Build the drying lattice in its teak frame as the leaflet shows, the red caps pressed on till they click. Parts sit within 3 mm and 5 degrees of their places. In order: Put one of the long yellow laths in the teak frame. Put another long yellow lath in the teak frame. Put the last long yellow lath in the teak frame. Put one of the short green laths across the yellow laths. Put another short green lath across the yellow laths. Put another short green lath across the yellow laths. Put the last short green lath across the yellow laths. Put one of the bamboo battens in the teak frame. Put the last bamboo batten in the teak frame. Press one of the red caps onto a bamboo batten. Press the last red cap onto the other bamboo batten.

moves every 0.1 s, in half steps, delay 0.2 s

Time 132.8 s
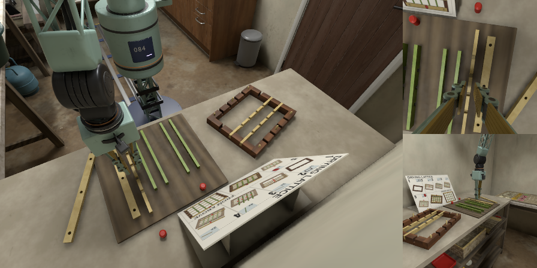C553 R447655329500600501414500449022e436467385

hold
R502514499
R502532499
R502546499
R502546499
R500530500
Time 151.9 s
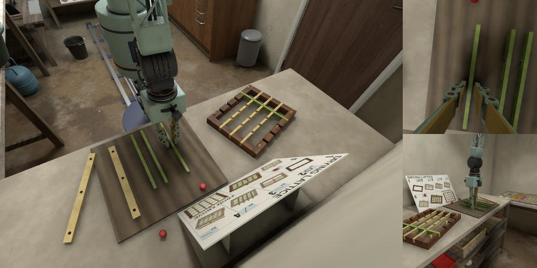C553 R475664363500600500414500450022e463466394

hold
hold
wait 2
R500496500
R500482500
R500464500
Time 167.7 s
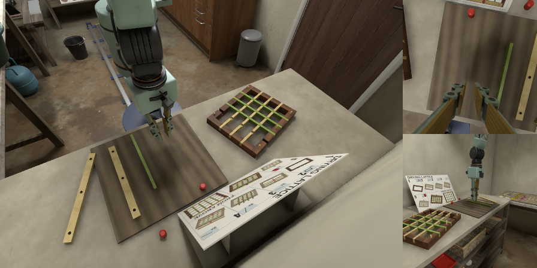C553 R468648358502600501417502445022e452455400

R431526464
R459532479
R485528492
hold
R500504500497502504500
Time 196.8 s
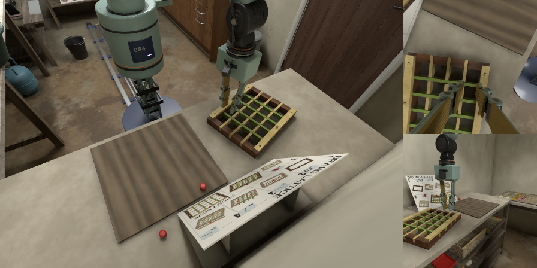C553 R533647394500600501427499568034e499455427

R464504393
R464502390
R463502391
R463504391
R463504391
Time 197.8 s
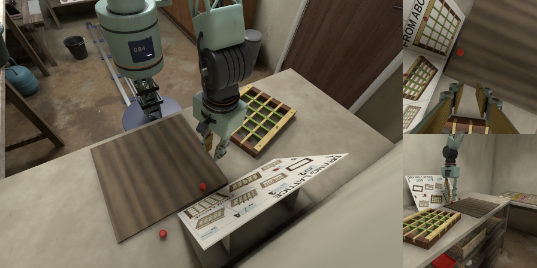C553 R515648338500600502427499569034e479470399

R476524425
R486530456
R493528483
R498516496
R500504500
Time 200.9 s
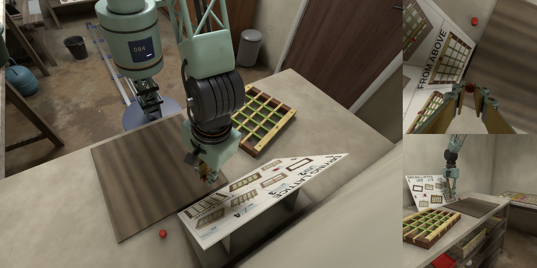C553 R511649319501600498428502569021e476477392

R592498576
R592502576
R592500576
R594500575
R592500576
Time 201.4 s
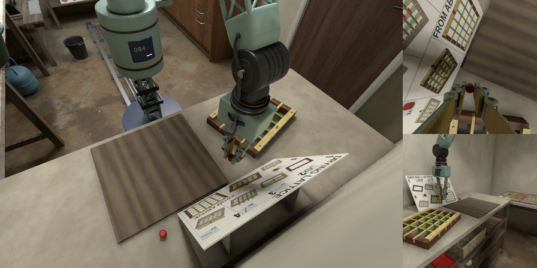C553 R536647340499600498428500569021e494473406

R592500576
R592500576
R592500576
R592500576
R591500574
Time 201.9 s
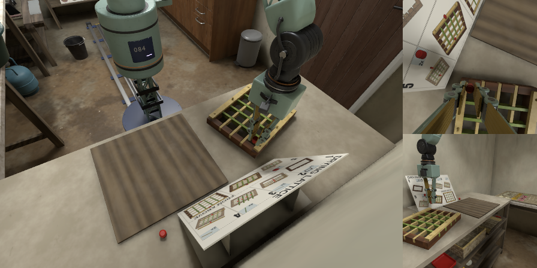C553 R558647358499600499428500569021e506473416

R588500571
R577506564
R556516545
R531522524
R512518510
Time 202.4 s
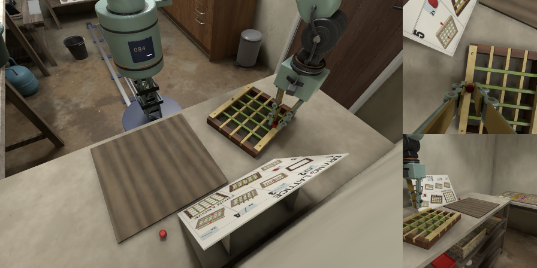C553 R580647377498600499428500569021e520475428

R504508503503500496500
hold
hold
R497510499
R497522499
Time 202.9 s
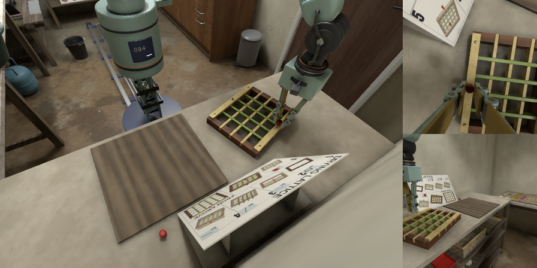C553 R584650380500600500428500569021e523478429

R497528499
R500524500
R500518500
R500518500
hold
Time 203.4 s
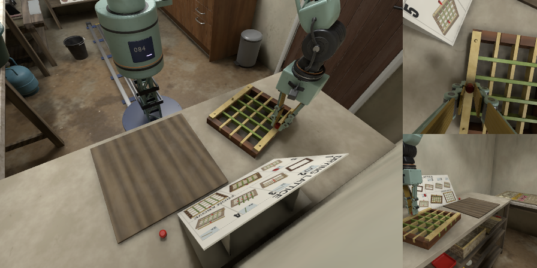C553 R584655380500600500428500569021e524481428

hold
R500506500
R500500500
R500496500
R499492498
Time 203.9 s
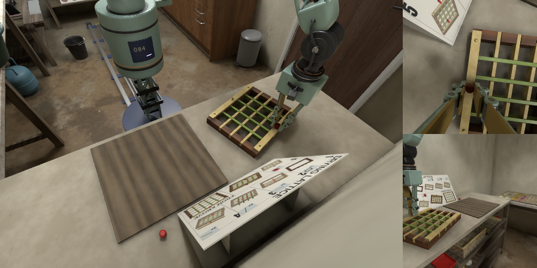C553 R584655380500600500428500569021e524481428

hold
R500492500
hold
hold
R500498500
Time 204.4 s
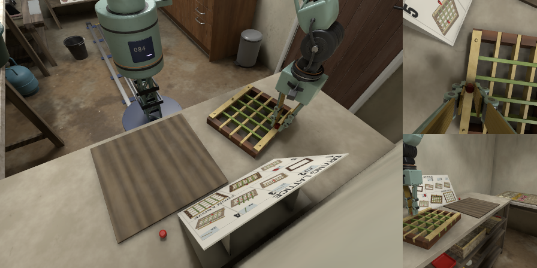C553 R584655380500600499428501569021e524480428

R500502500501500502513
hold
hold
hold
R500498500
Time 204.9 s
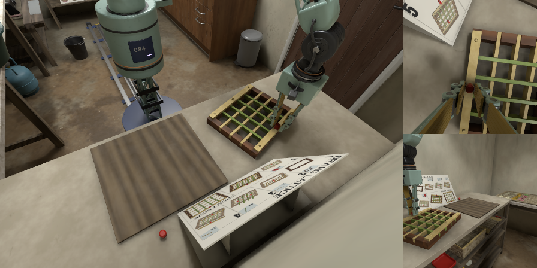C553 R584655380500600500428500569032e524481428

R500484500
R496466500
R473452501
R445452499
R415470497
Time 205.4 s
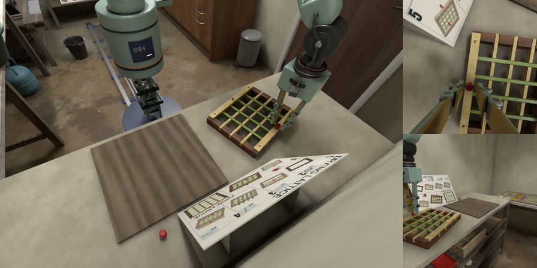C553 R583651380500600500428500569034e523479429

R394490497
R384502498
R382500499
R383500496
R384500494
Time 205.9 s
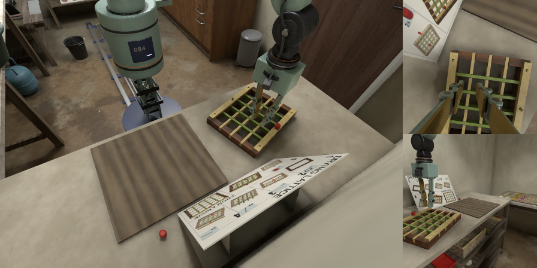C553 R559646379501600499428501569034e510466427

R383500485
R387500478502500504500
R389502466
R393502457
R399502445
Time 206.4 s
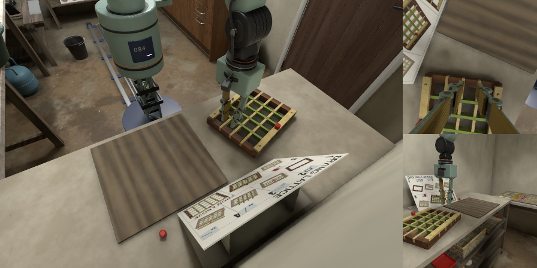C553 R530646376501600500428501569034e495458420

R403502436
R411502425
R421502415
R432504405
R439502399
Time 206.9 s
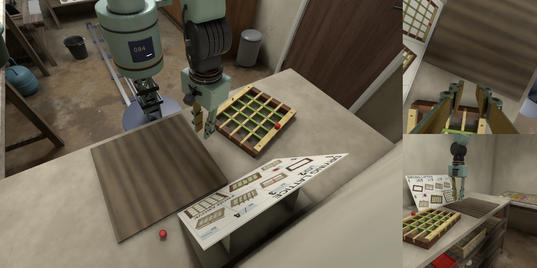C553 R503646358501600501428500569034e475458407

R448502394
R455502390
R463502388
R469502385
R472502383
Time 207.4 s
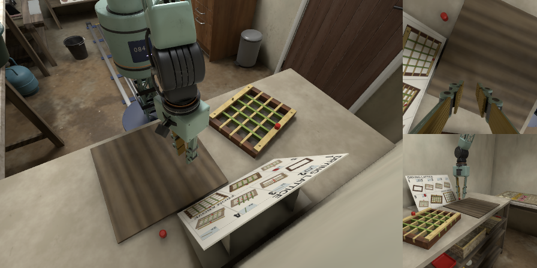C553 R491646334500600502428499569034e465464396

R472502383
R471502386
R471502386
R472504383
R473508385
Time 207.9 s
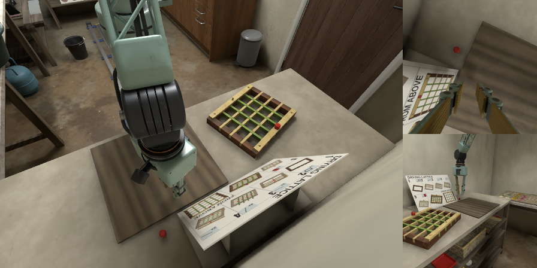C553 R484646305500600502428498569034e458477384

R477526401
R482544423
R489552454
R498544479
R502524495
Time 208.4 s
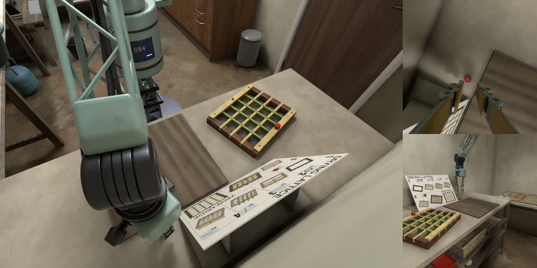C553 R478652281500600503428498569034e453497372

hold
R502500499
hold
hold
hold
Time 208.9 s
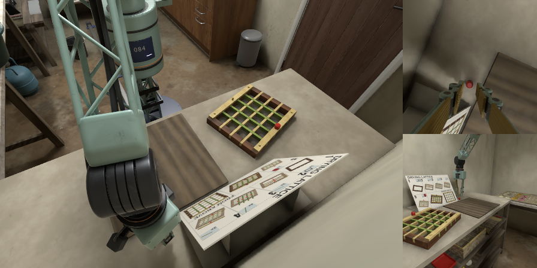C553 R478656280500600500428500569034e453501370

R500516500
R502534499
R502550499
R502548499499500498500
R500532500
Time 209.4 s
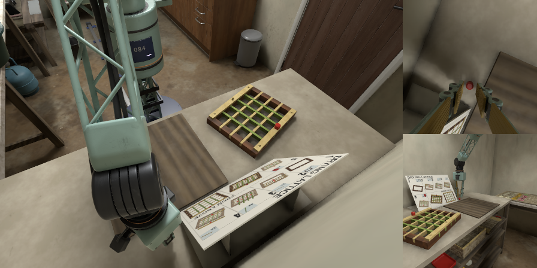C553 R478661279500600500428500569034e453503370

R498516501
hold
R500500500
hold
R500500500500500500466
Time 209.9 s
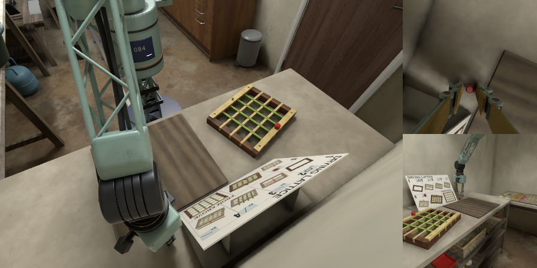C553 R478667280500600500428500569034e454508368

R500500500
hold
hold
hold
hold
R500496500
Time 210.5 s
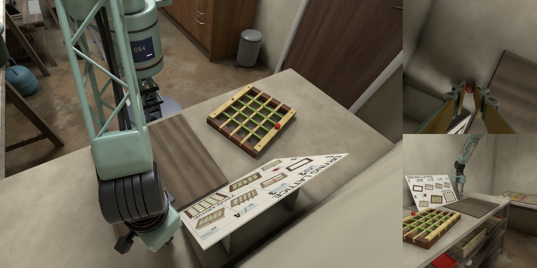C553 R478667280500600500428500569021e454508368

R500482500
R500462500
R500436500
R500420504
R501418524
R502428551
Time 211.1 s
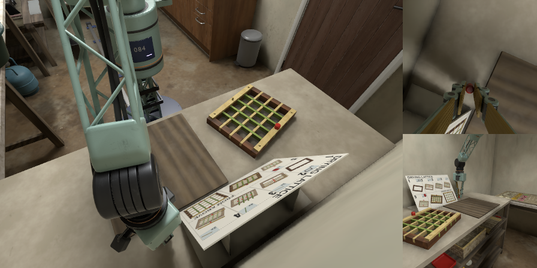C553 R478660279501600499428501569021e453502370

R503456582
R503480605
R505500617
R505502617
R504500615
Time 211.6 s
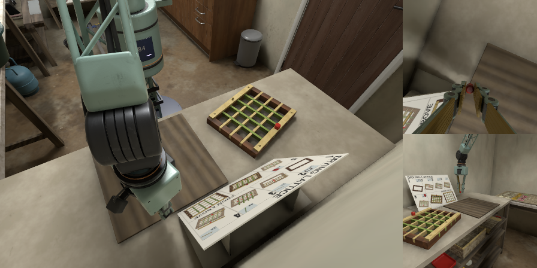C553 R478645294501600498428502569021e453481380

R504500618
R505500620
R505500617
R504502615
R504502615
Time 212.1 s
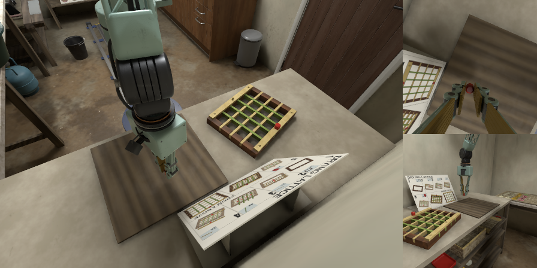C553 R479645325501600497428502569021e456465392

R505502617
R507500616
R510502617
R513502615
R522502615
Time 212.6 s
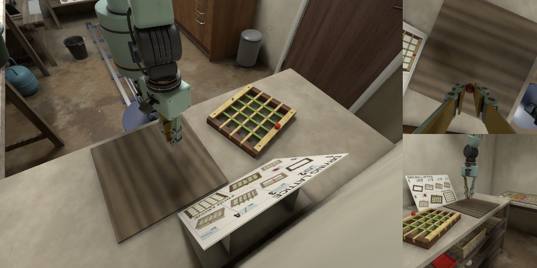C553 R480645354501600498428502569021e460454403

R529502611
R539500608
R547502606
R560502600
R569502592
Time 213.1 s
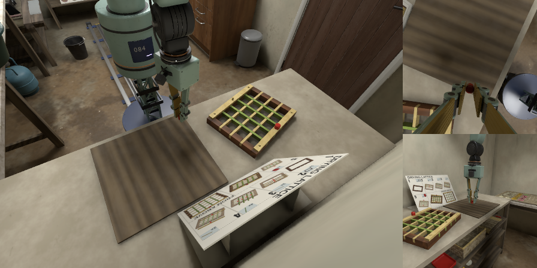C553 R486646383500600498428502569021e470448414

R583502580
R595502568
R603502554
R608502545
R612502540
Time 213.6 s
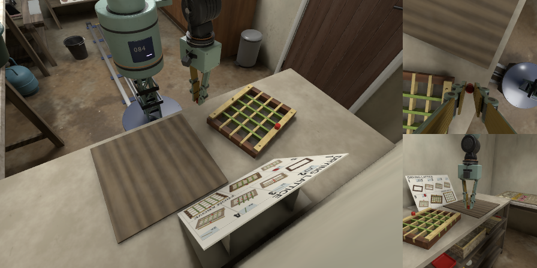C553 R505646406499600498428501569021e488447428

R614502539
R608504538
R598508532
R570518522
R541524512
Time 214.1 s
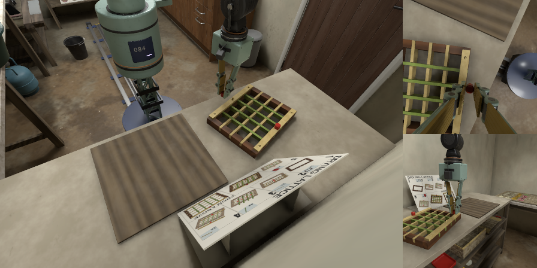C553 R532646417498600499428499569021e505449441

R516520505
R505508502501500497500
R502500499
hold
hold
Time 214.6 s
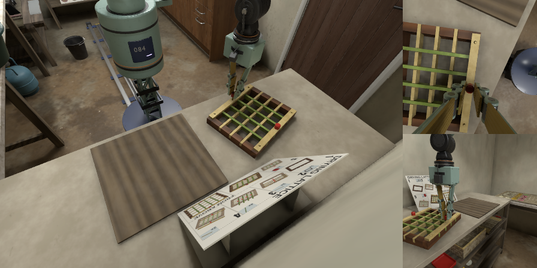C553 R541650420500600500428500569021e511454443

hold
R502512499
R503524501
R503530501
R500526500
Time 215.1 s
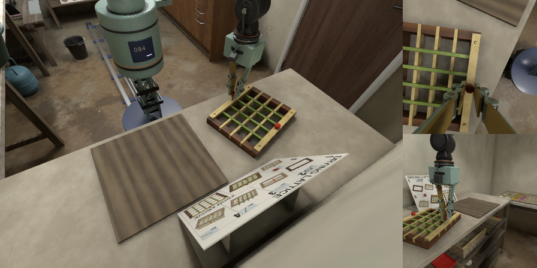C553 R542651420500600500428500569021e513456442

R500522500
R500520500
hold
hold
R502506499
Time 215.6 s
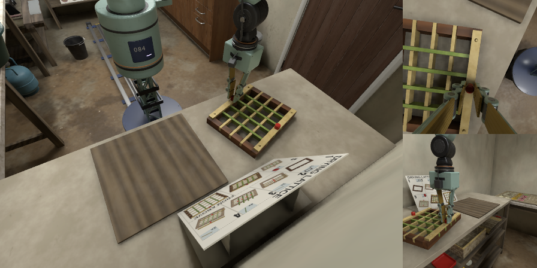C553 R542656420500600500428500569021e514458440

R502500499
R502496499
R502492499
hold
R500492500
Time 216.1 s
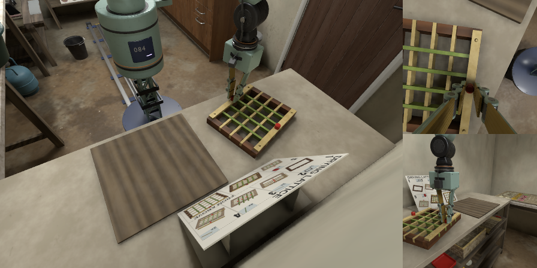C553 R542656420500600500428500569021e514458441

hold
R500496500
hold
hold
R500498500
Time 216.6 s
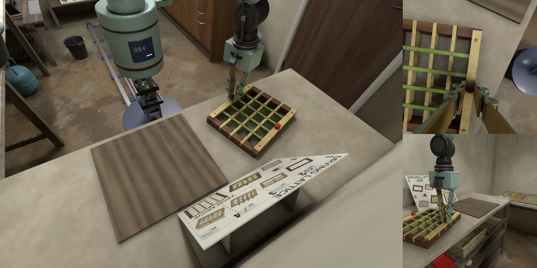C553 R542655420499600500428500569021e514458441

R500502500500500500513
R500502500
hold
hold
R500498500
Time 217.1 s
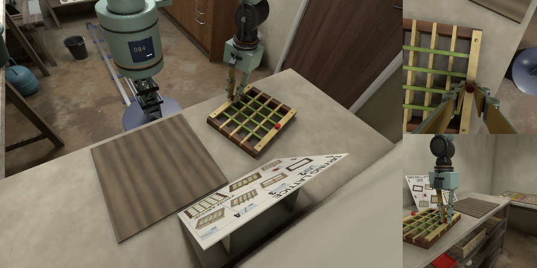C553 R542655420499600500428500569032e514458441

R500486500
R500468500
R500444500
R500424500500500500540
R504408495500500500540
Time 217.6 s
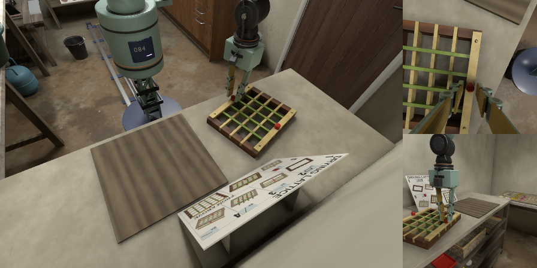C553 R542652420500600500428500569034e513456442

R511400490500500500540
R521402480501500502540
R532406470503500501540
R538418464503500501540
R537430462501500502540
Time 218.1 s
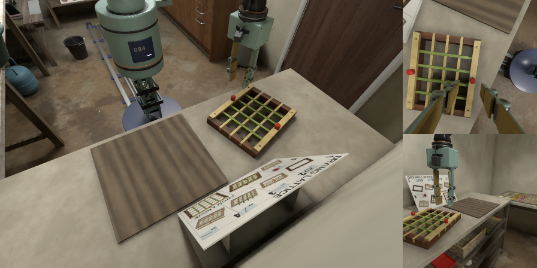C553 R544629418501600499428501569064e500440451

R532450470501500502540
R523470479500500500540
R510488488500500500540
R503496496500500500540
hold
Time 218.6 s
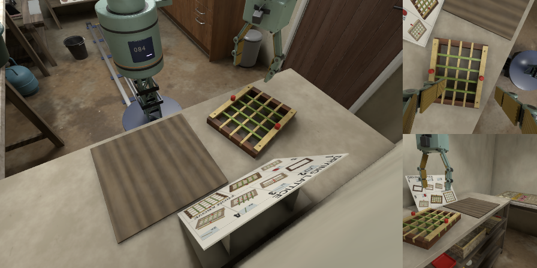C553 R552613410500600500427500569143e495435454

hold
hold
hold
hold
hold
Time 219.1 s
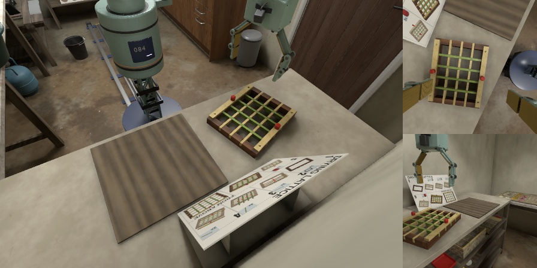C553 R552613410500600500427500569176e495435454

hold
hold
hold
hold
hold
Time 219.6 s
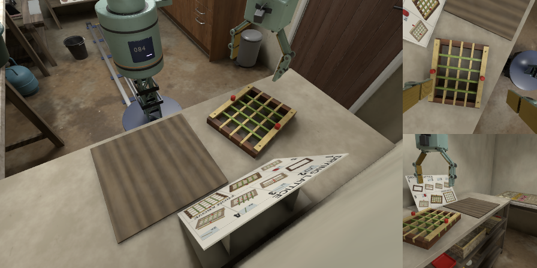C553 R552613410500600500427500569176e495435454

done
